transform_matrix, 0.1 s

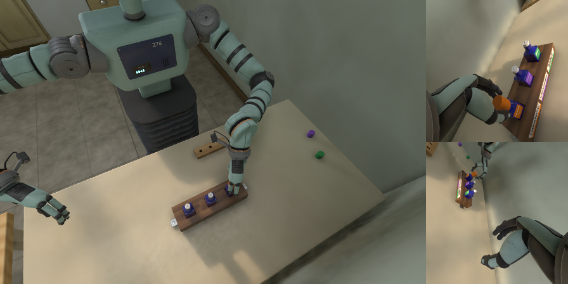R 466 -390 208, 38 -4 -92, 66 71 24, 45, tips 13 10 105, 21 67 105, 5 68 105. L 565 75 106, -1 1 -100, -88 48 1, 33, tips 13 -17 105, 20 -62 105, 5 -62 105. Base. Camera 750 -101 724, -48 26 -83, 46 89 1
right matrix: -0.646 0.660 0.382 0.466 0.702 0.711 -0.041 -0.390 -0.299 0.242 -0.923 0.208; gripper: 0.045; thumb: 0.013 0.010 0.105; index: 0.021 0.067 0.105; middle: 0.005 0.068 0.105
left matrix: -0.476 -0.879 -0.011 0.565 -0.880 0.476 0.010 0.075 -0.003 0.015 -1.000 0.106; gripper: 0.033; thumb: 0.013 -0.017 0.105; index: 0.020 -0.062 0.105; middle: 0.005 -0.062 0.105
base: 0.000 0.000 0.000

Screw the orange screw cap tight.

right matrix: -0.646 0.660 0.382 0.466 0.702 0.711 -0.042 -0.390 -0.299 0.241 -0.923 0.208; thumb: 0.012 0.011 0.105; index: 0.020 0.067 0.106
left matrix: 0.007 -1.000 -0.006 0.566 -1.000 -0.007 0.004 0.075 -0.004 0.006 -1.000 0.106; thumb: 0.012 -0.016 0.105
